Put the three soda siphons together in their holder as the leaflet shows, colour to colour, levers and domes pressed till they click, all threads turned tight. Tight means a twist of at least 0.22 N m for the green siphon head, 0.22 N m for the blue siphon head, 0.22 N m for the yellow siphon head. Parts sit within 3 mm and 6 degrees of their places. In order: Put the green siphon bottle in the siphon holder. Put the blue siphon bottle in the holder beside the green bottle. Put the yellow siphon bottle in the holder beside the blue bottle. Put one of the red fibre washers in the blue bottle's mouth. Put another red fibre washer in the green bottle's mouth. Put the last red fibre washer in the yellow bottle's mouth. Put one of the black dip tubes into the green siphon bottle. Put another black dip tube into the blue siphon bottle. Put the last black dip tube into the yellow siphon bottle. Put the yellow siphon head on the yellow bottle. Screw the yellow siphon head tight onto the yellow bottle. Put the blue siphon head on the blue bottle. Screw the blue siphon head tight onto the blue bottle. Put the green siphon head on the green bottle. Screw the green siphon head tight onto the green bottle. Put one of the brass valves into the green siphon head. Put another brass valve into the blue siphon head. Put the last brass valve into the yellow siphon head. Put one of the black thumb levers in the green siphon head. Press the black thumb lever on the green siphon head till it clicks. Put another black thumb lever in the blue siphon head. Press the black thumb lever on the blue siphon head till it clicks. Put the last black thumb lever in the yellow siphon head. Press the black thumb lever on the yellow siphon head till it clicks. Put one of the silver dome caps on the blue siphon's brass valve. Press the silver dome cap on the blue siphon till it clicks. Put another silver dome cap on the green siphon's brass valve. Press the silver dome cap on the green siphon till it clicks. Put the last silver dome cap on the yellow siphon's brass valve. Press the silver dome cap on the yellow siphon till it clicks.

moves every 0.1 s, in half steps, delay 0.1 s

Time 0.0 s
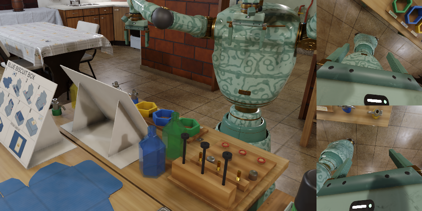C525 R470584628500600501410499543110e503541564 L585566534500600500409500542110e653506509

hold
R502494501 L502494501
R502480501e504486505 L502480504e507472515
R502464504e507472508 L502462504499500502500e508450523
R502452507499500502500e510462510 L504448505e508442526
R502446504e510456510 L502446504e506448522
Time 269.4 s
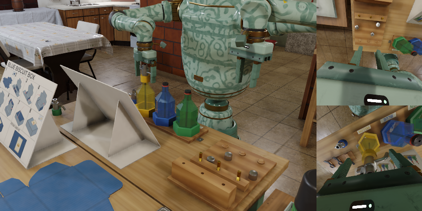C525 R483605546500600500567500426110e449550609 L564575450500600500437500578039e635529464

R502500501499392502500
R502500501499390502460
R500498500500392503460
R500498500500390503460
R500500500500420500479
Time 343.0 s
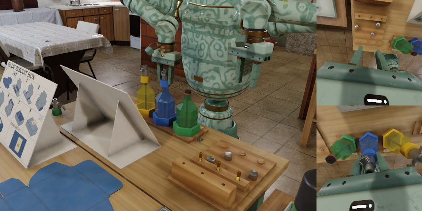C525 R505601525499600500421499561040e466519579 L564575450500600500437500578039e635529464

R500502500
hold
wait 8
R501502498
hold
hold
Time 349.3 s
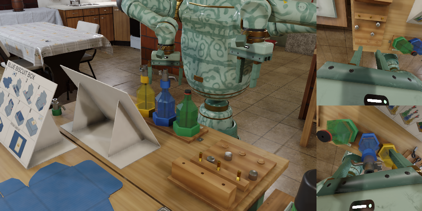C525 R504602524499600500400499496110e463526579 L564575450499600500437500578039e635529464

R500498500500390500500
R500498500500388503500
R500500500500388503500
R502500501502388501500
R502500501502388501500
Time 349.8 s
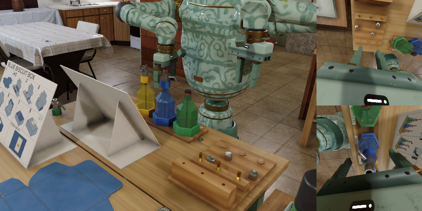C525 R504602524499600500454499411110e461536580 L564575450499600500437500578039e635529464

R500498500502390501500e498544503
R499498502500388500500
R499500502500390500500
R500500500500388503500
R503500500500388503500
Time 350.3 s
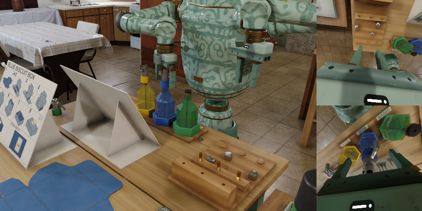C525 R504602524499600500554500416110e461547581 L564575450500600500437500578039e635530464

R502500501500388500500
R499500502500388500500e508542503
R499500502500390503500
R502500501500390503500
R502498501502390501500e513540499
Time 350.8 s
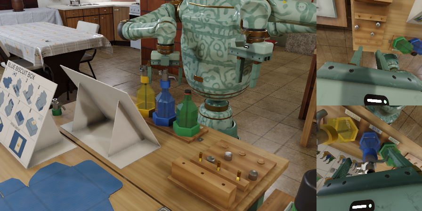C525 R504602525498600500600502504110e463557581 L564575450500600500437500578039e635530464

R500498500500388500460
R500500500500388500460
R500500500500390503460
R500500500500422503472
R502500501500468500500
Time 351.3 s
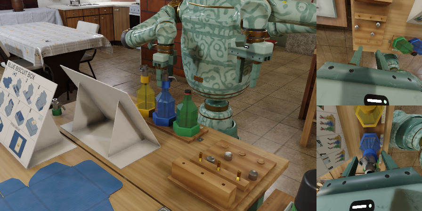C525 R504602524499600500549501587054e466567581 L564575450500600500437500578039e635530464

hold
R499498502500500500500
hold
hold
R502500501500500500497
